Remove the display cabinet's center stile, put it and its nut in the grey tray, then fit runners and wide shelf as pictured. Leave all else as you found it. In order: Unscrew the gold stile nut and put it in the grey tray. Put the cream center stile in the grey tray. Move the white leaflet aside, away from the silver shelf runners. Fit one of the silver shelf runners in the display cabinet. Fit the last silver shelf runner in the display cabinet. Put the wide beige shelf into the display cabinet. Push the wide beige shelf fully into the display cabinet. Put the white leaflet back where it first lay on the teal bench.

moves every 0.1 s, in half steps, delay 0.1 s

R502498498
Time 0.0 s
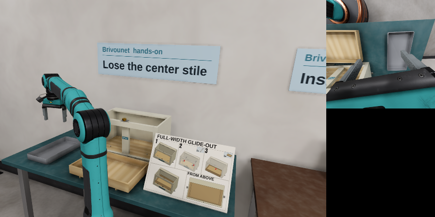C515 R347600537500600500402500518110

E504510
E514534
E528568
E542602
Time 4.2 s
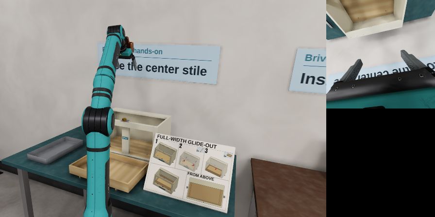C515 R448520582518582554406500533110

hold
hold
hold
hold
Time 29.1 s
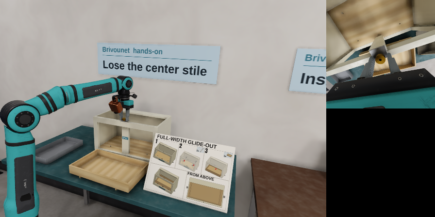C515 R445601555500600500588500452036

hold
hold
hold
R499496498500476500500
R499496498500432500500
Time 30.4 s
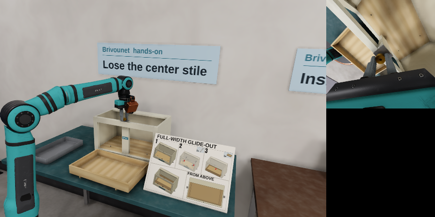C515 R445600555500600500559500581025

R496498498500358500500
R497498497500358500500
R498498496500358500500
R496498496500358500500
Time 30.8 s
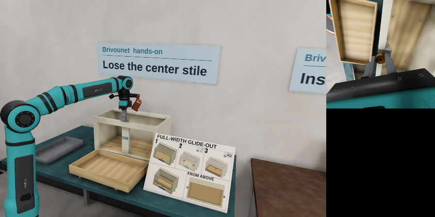C515 R445600555500600500491500600024

R497498497500356500500
R496498495500356500500
R497498495500358500500
R496498495500358500500
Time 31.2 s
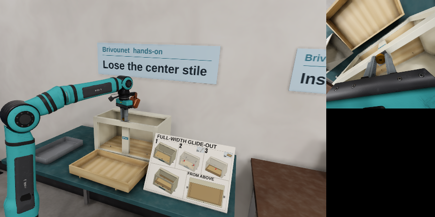C515 R445600555501600500420501560024

R497498495500358500500
R497498495500358500500
R498498496500358500500
R497498495500358500500
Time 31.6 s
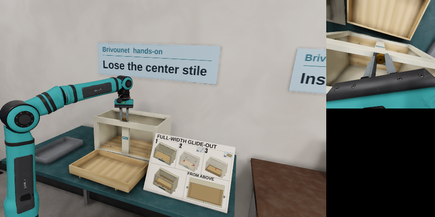C515 R445600555501600501402501482024

R498498495498358499500
R498498496500358500500
R499498496499358501500
R500498496498358501500
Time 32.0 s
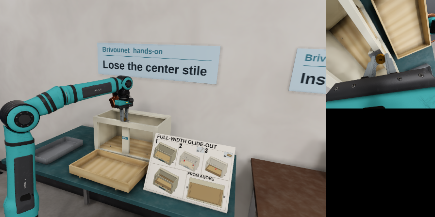C515 R445600555500600501447501415024

R499498496500358500500
R499498496500358498500
R498498496500382498500
R499498496500426500500
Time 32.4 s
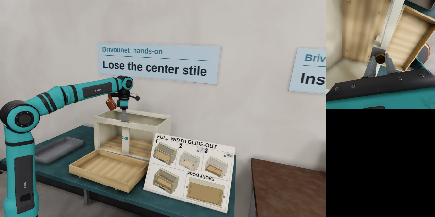C515 R445600555500600500526501404024

hold
hold
hold
hold
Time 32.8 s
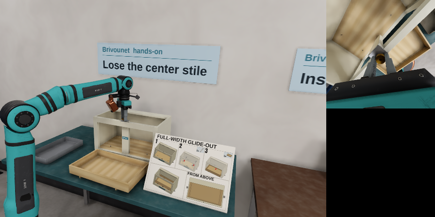C515 R445600555499600500556501417024

R498498496498500499515
R498498496500500500512
hold
R498498499500502500500
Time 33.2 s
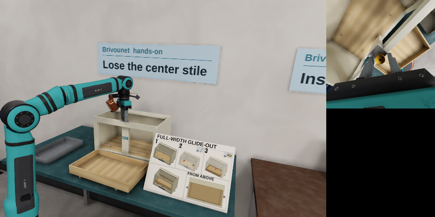C515 R445600554500600500556500417036

R498498499500526500500
R498498499500570500500
R498498499500610500500
R496498498500634500500
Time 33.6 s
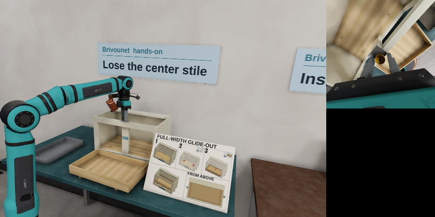C515 R445600555499600500537500407036

R496498499500640500500
R496498498500642500500
R498496498500642500500
R499496498500642500500
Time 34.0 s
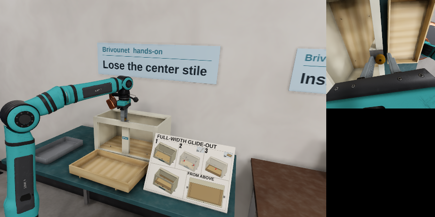C515 R445601555500600500458500409036

R499496498499642498500
R497498497499642499500
R497498498501642498500
R496498498501642498500
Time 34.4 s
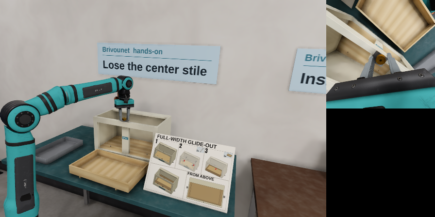C515 R445600555500600499405500469036

R496496499500642498500
R498498498500642500500
R498498498500642500500
R498498496500642500500
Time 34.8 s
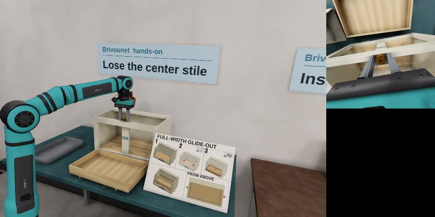C515 R445600555500600500408500540036

R496496498500642500500
R496496499501642499500
R498496499501642498500
R498498499498642499500
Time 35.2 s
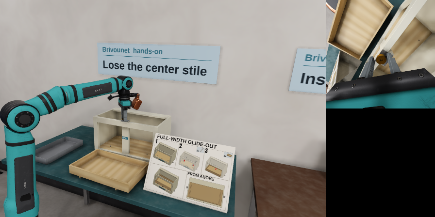C515 R445600555500600500468500595036

R498498498498642500500
R498498498498642500500
R498498499500642500500
R497498499500642500500
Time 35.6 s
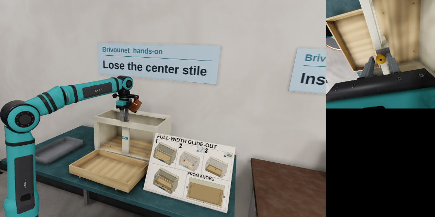C515 R445601555500600500548500588036

R497498500500644500500
R497496498500644500500
R496496498500642500500
R497496497500642500500
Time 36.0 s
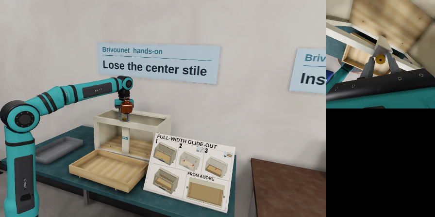C515 R445601555500600500597500524036

R498498498500616500500
R498498498500574500500
hold
hold
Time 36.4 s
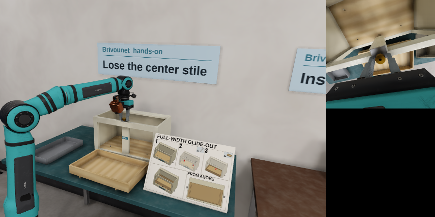C515 R445600555500600500590500455036

R497498499500500500464
hold
hold
hold
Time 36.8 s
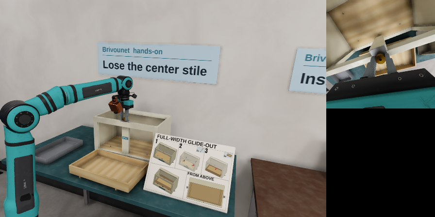C515 R445600555500600500588500452026

R499498498500476500500
R499498498500432500500
R499498498500390500500
R499498498500366500500
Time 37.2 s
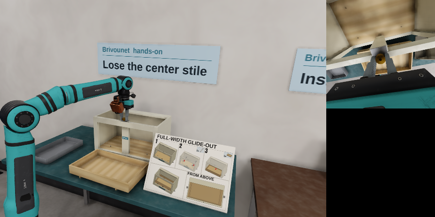C515 R445600555500600500596500472026

R498498498500358500500
R498498498500358500500
R497498497500358500500
R496498498500358500500
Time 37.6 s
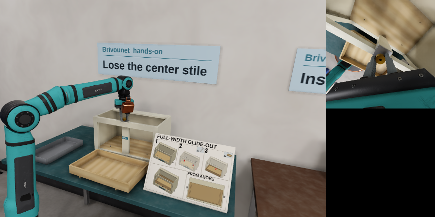C515 R445600555500600500581500559026

R497498498500358500500
R497498497500358500500
R496498498500358500500
R497498497500358500500
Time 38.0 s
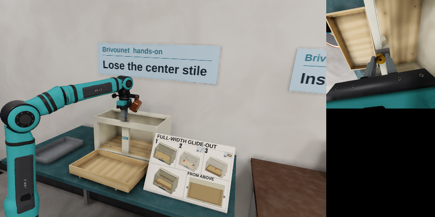C515 R445600555500600500522500598026

R496498496500358500500
R496498496500358500500
R495498496500356500500
R496498495500356500500
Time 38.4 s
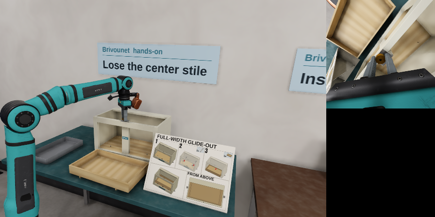C515 R445600555500600500443500582026

R497498495500358500500
R496498495500358500500
R497498495500358500500
R497498495500358500500
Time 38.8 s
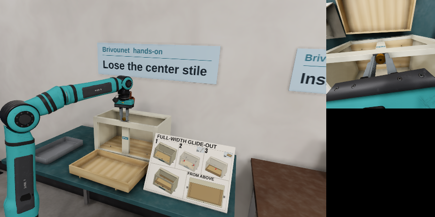C515 R445600555500600501401500513026

R498498494498358500500
R497498493498358500500
R498498495498358499500
R499498494500358500500
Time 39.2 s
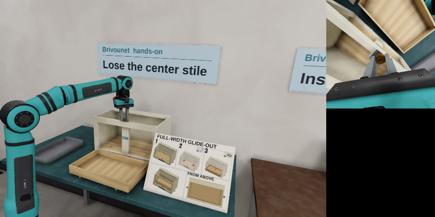C515 R445600555500600501423501436026

R499498496499358499500
R500498496499358498500
R499498496499358498500
R499498496500358500500
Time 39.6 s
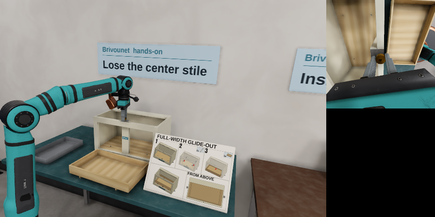C515 R445600555500600501496501400026

R500498496500382500500
R499500496500426500500
hold
hold
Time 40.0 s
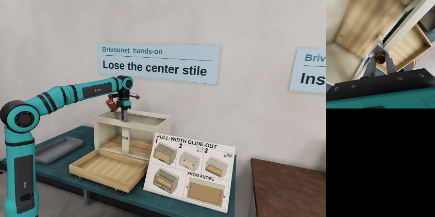C515 R445600555499600500555501416026

hold
hold
R499500497498500499514
R499500497498500499510
hold
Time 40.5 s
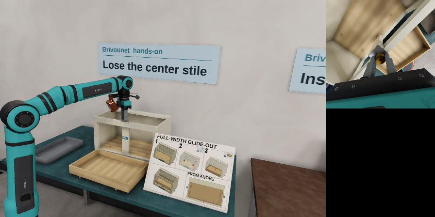C515 R445600555500600500556500417039

hold
R497496498500526500500
R497496498501570498500
R497496498501612498500
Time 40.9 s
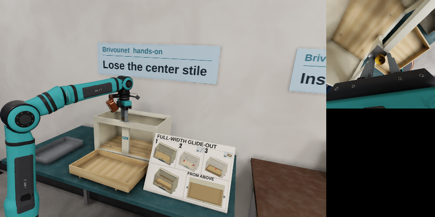C515 R445601555500600499551500414036

R498496499501634498500
R498498499502640501500
R498498498502642500500
R498498498500642500500
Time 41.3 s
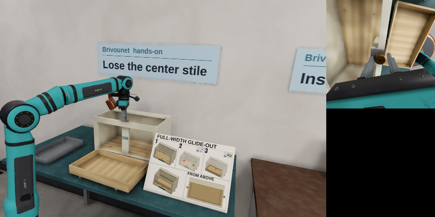C515 R445600555500600500488500401036

R497496497500642500500
R497498499500642500500
R497498497501642499500
R497498498501642498500
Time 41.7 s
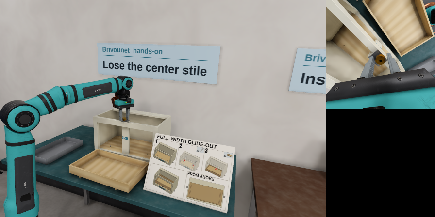C515 R445601555500600500419500442036

R497496497500642500500
R498496500500642500500
R498496498500642500500
R498498498500642498500
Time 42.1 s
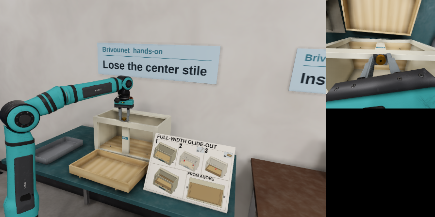C515 R445600555500600500405500530036

R497498497499642498500
R497498500500642500500
R497498500500642500500
R498498499501642498500
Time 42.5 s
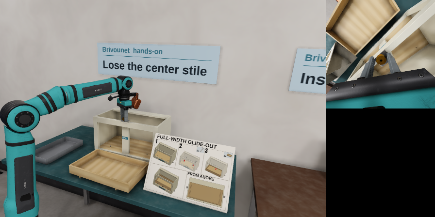C515 R445601555500600500449500586036

R497498497499642497500
R496496498500642498500
R498496498500644500500
R498496499500644500500
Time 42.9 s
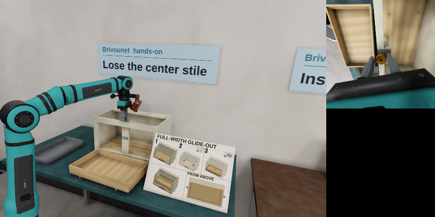C515 R445601555500600500529500596036

R499498498500642500500
R496498498500642500500
R497498498500642500500
R496496498500642500500
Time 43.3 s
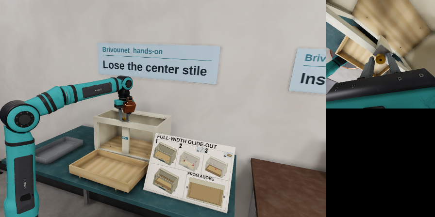C515 R445601555500600500590500543036

R498496500500642500500
R498498500500618500500
R498498498500574500500
hold
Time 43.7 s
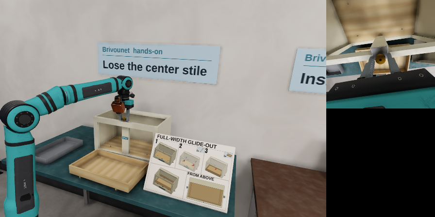C515 R445600555500600500591500459036

hold
R498498496501500502464
hold
R499498498
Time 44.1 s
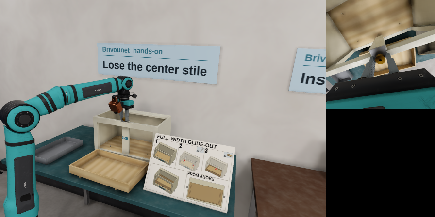C515 R445600555500600500588500452026

hold
R499498498500476500500
R499498498500432500500
R499498498500390500500
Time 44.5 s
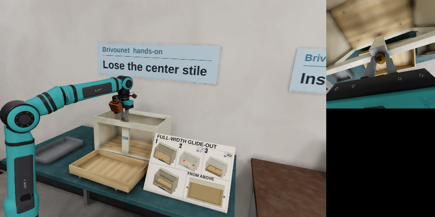C515 R445600555500600500591500458025

R499498498500368500500
R498498498500362500500
R498498498500360500500
R496498497500360500500
